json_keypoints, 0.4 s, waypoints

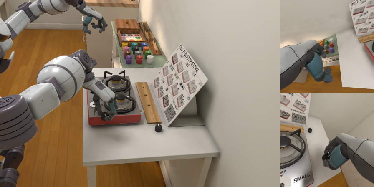R 652 -232 118, 0 -1 -100, 76 -65 1, 24, tips 22 35 153, 34 80 154, 9 80 154. L 643 415 242, 1 0 -100, -94 -34 -1, 30, tips 24 -23 134, 24 -93 136, 9 -54 92. Base. Camera 576 -1195 843, 19 82 -53, 98 -18 8
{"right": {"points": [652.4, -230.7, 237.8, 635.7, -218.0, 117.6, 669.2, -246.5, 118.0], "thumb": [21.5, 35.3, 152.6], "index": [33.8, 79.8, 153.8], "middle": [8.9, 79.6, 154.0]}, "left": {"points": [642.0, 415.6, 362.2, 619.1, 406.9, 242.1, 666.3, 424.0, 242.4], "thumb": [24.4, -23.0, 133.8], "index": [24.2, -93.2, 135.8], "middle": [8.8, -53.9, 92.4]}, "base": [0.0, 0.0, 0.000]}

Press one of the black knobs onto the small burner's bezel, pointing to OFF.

{"right": {"points": [636.5, -165.5, 263.3, 622.2, -163.9, 143.2, 651.5, -165.8, 143.3], "thumb": [23.6, 62.9, 143.7], "index": [32.0, 67.8, 149.9], "middle": [8.2, 65.7, 148.1]}, "left": {"points": [642.1, 415.2, 362.5, 619.2, 406.6, 242.4, 666.5, 423.7, 242.7], "thumb": [24.4, -23.4, 134.5], "index": [24.0, -93.4, 135.8], "middle": [8.8, -54.0, 92.0]}, "base": [0.0, 0.1, 0.000]}
